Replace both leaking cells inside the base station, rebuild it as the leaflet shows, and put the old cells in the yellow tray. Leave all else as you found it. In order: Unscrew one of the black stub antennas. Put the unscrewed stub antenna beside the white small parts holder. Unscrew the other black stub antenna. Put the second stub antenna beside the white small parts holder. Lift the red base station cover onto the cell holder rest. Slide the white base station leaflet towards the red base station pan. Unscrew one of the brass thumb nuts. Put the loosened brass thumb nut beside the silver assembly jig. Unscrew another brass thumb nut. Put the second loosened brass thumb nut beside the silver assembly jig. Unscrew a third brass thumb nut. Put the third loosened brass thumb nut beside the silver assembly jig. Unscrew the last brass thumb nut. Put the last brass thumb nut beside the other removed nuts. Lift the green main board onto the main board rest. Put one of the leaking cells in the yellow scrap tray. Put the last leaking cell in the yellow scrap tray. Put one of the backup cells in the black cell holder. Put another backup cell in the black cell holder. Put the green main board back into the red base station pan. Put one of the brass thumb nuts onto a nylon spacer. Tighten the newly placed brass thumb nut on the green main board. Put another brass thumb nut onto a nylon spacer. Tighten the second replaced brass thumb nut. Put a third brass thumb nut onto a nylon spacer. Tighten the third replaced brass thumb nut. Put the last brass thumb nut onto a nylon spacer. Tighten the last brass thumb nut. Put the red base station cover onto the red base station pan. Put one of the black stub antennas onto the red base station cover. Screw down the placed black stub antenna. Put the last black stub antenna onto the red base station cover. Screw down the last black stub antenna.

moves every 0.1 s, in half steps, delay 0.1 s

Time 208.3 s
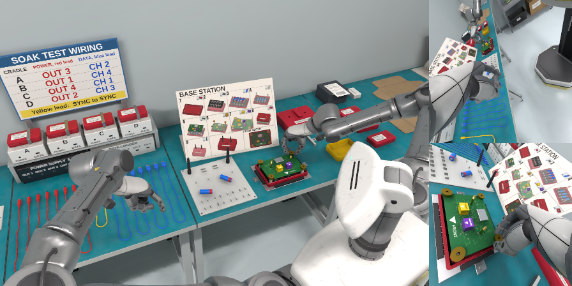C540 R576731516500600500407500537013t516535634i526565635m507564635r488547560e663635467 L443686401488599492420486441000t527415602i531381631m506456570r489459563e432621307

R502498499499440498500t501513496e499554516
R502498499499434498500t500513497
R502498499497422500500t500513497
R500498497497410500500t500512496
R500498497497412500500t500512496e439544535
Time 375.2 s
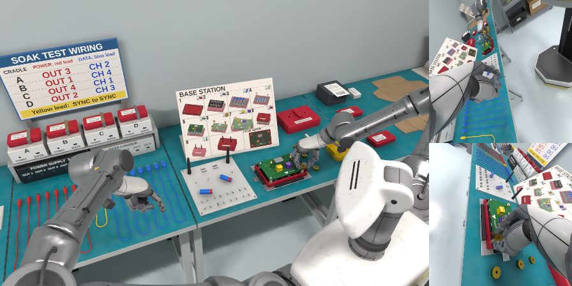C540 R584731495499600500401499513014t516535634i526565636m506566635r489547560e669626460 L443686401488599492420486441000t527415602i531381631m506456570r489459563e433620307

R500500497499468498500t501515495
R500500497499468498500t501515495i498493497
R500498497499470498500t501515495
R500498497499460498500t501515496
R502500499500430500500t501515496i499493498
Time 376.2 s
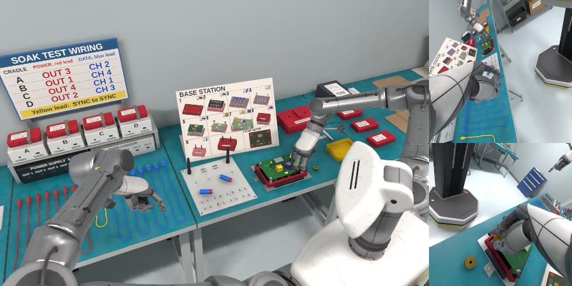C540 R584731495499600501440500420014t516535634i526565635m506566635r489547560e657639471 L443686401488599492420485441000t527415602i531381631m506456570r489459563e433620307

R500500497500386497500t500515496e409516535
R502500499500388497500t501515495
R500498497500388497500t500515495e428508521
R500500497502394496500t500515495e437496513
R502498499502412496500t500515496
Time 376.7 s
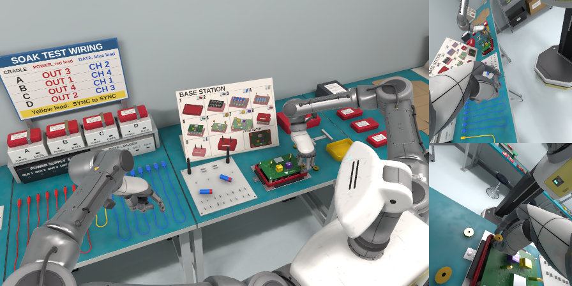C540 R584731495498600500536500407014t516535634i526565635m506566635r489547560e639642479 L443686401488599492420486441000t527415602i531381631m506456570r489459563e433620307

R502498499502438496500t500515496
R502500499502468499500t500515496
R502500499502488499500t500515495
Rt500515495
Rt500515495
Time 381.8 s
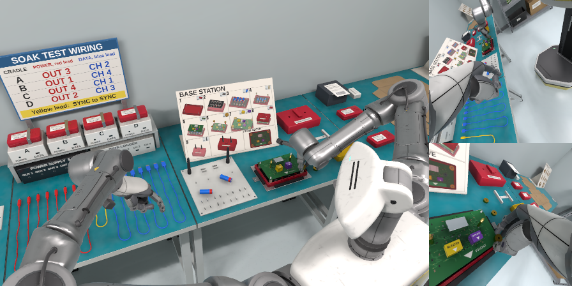C540 R584731495500600500559500581018t516533635i526566636m507567636r489543571e649643475 L443686401488599492420486441000t527415602i531381631m506456570r489459563e433620307

R502500499500496500500t502514496i499497498m499498498r500500497
R500500497500486500500t502518495i499495498m499496498e506496498
R502498499500474500500t501516496i499494498m500495498r500500497
R502498499500456500500t501514496r500500497
R504498499500436500500t501513496i499493498r500500497
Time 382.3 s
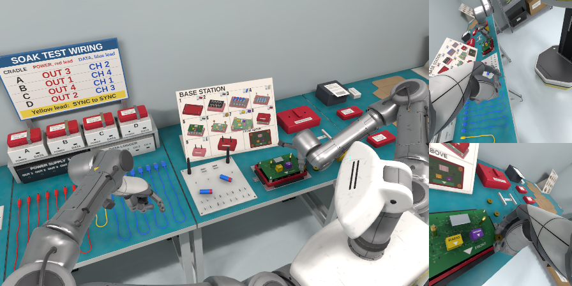C540 R584731495501600500543500590015t516535634i526566635m507567635r489544567e653642474 L443686401488599492420486441000t527415602i531381631m506456570r489459563e433620307

R503498500500414503500t501513496r500500497e578498460
R503500500500398503500t501514496r500501497
R503498500500388503500t501514496r500501497
R502498499500386503500t501514496r500501497
R502498499500388503500t501514496e558482450
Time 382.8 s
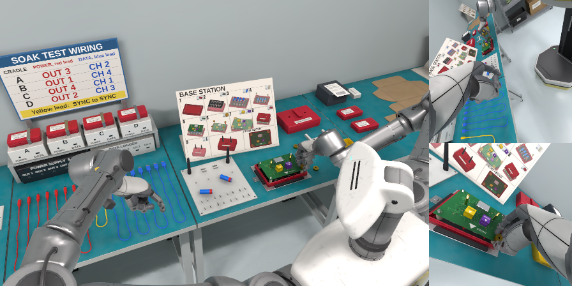C540 R584731495501600499456501590015t516535634i526566635m507566635r489545562e674641461 L443686401488599492420486441000t527415602i531381631m506456570r489459563e433620307

R502500499500394503500t501514496r500501498
R502498499500416503500t501514496
R502498499500440503500t501514496r500502499
R500498500500452503500t500514496
R499498498500456503500t500514496e469460512
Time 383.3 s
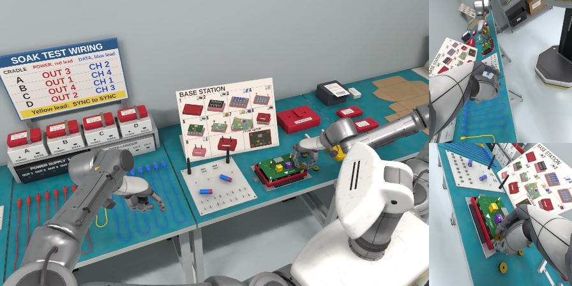C540 R584731495501600500410501544015t516535634i526566635m507566635r489546560e678637456 L443686401488599492420486441000t527415602i531381631m506456570r489459563e433620307

R500498500500458500500t500514496e455450517
R501498502500460500500t500514495e453456518
R500500500500462500500t500514496
R499498498500462497500t500514496
R498498497499462498500t500513496e497530515
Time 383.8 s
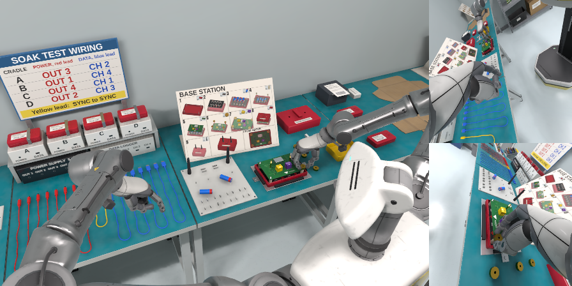C540 R584731495500600501400500506015t516535634i526566635m507566635r489547560e670628460 L443686401488599492420486441000t527415602i531381631m506456570r489459563e433620307

R500498497499462498500t500514496
R500498497499460498500t500514496
R500500497499438498500t500514496
R499500498499410498500t500513496
R498498497497392500500t500513496i498492498
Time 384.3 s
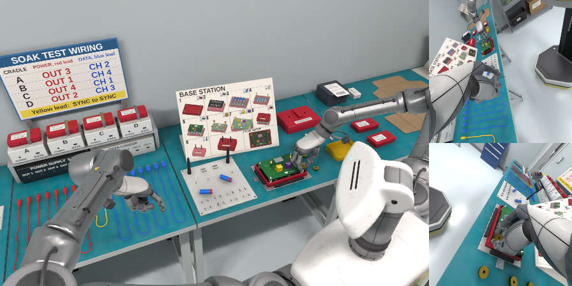C540 R584731495500600501410501456015t516535634i526566635m507566635r489547560e666636465 L443686401488599492420486441000t527415602i531381631m506456570r489459563e433620307

R498498497497388500500t500513496e418532554
R499500496499386498500t500514496
R499498496500386497500t500514496e407520544
R499498496499386496500t500514496
R499500496499388496500t500514496e415516531
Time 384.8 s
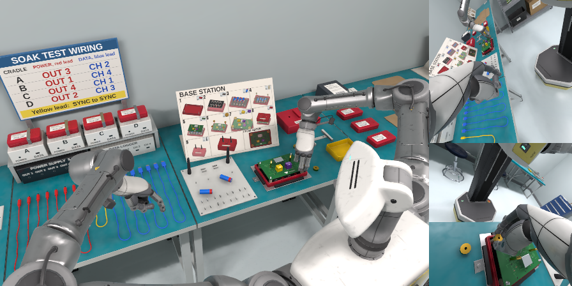C540 R584731495499600501479501402015t516535634i525566636m507566634r489547560e651642475 L443686401488599492420486441000t527415602i531381631m506456570r489459563e433620307

R500500497500388497500t499514496m500497499e426508522
R502498496500388497500t499514496e431494515
R502498496502404496500t499514496
R500498497502426496500t499514495
R502500499500456497500t499514495
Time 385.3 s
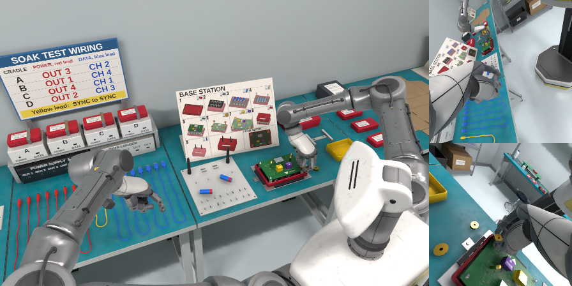C540 R584731495499600500570501428015t516535634i525566636m507566635r489547560e634642480 L443686401488599492420486441000t527415602i531381631m506456570r489459563e433620307

Rt499514495
Rt499514496
R502498499502500499500t498512497i499493498
Rt498508498i500495498m500499499
Rt499503499i500498499m500499500
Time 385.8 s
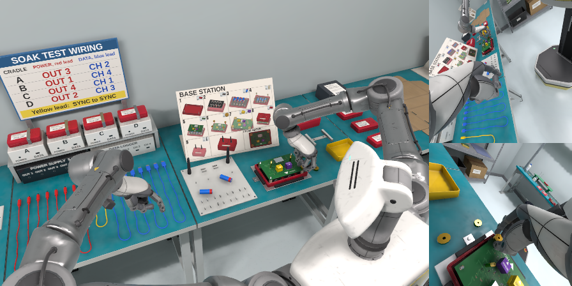C540 R584731495500600500575500434015t516535634i525567636m507566635r489547560e633642480 L443686401488599492420486441000t527415602i531381631m506456570r489459563e433620307

Rt500500499i499500500m500499500
R503500498500508500500i499501500m500501500
R502500499500518500500t500499500
R503498500501548502500i500501500m500502500e507502499
R502498499501582502500t500498500i500503500m500503500
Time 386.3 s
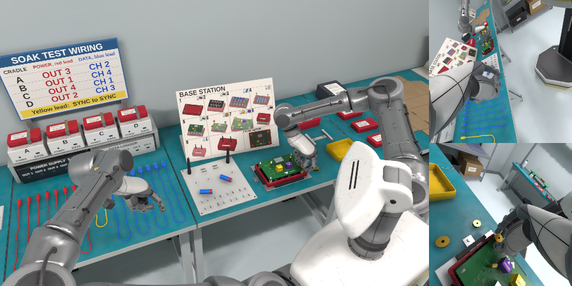C540 R584731495500600500563500422019t516533634i525568636m507568635r489547560e635643480 L443686401488599492420486441000t527415602i531381631m506456570r489459563e433620307

R503498498500604500500t500497500i500504500m500503500e537498492
R504498499500612500500t500498500r500499502
R503498500498614501500t500499500r500498505e561492481
R502498499500612503500m500501500r500499506
R502498499500612503500t500499500i501500500r500499506
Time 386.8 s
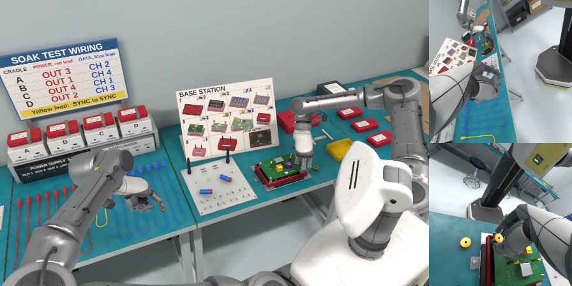C540 R584731495501600500481500402025t515531634i525572636m507571635r489545564e645641477 L443686401488599492420486441000t527415602i531381631m506456570r489459563e433620307

R503496498500612503500r500499505e579480462
R503498498500612503500r500498504
R502498499501612502500r500499503
R503498498501598502500e554470458
R502496499502580503500
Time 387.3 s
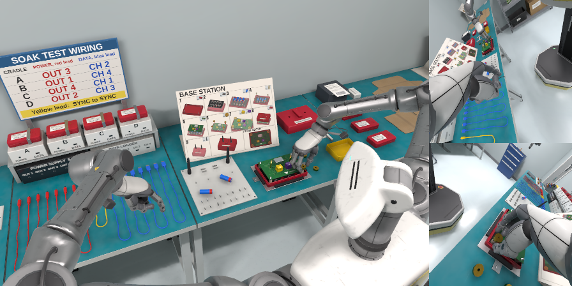C540 R585731495502600499405502469026t515530634i527572636m507571635r489544571e667634464 L443686401488599492420486441000t527415602i531381631m506456570r489459563e433620307

R500496500502570503500
R498496504502562503500i498499499
R496496508504552502500i497500500
R497500502501542502500e514500489
R498498494501538502500
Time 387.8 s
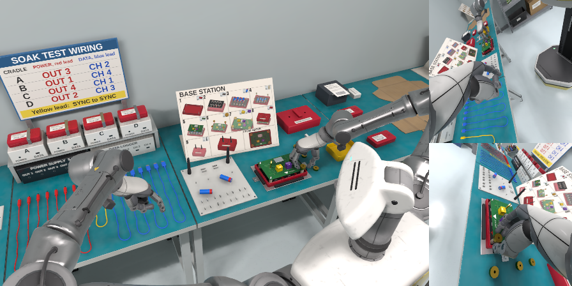C540 R584731495501600499402501520026t515530634i525572635m507572635r489544571e671628459 L443687401488599492420486441000t527415602i531381631m506456570r489459563e433620307

R504498492501540502500
R504498495502542503500
R503500498501554502500
R502500499501572502500
R500498500501586502500
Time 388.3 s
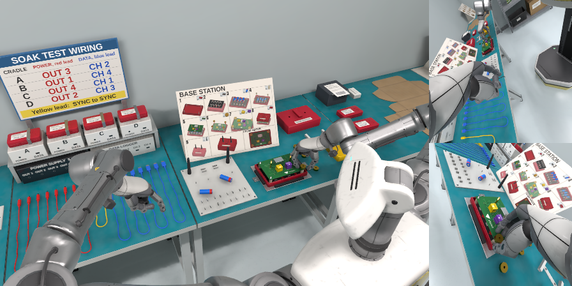C540 R584731495501600499421501562026t515530634i525572636m507572635r489544571e679638457 L443686401488599492420486441000t527415602i531381631m506456570r489459563e433620307

R500496500503598500500
R499498498503606500500
R499498498502610499500e425516560
R499500498499612498500
R500500497500612497500e392506563
